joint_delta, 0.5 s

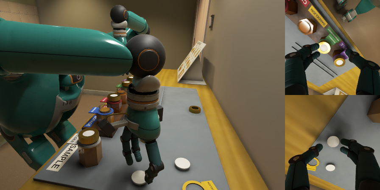R joints 119 78 -90 81 -75 86 70, 581 -346 53, -1 1 -100, -74 67 1, 44, tips 0 -34 145, 12 28 147, -12 27 146. L joints 124 62 -58 127 -63 100 -121, 344 98 152, 0 1 -100, -78 62 0, 65, tips 0 42 145, 12 -40 146, -12 -40 146. Torso joints 376. Base. Camera 664 -628 330, -26 90 -36, 96 29 2

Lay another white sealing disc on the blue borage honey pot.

R497499500501499497500499t500503500i500502500m500503500 L500500500500500500500501t500500500m500500500
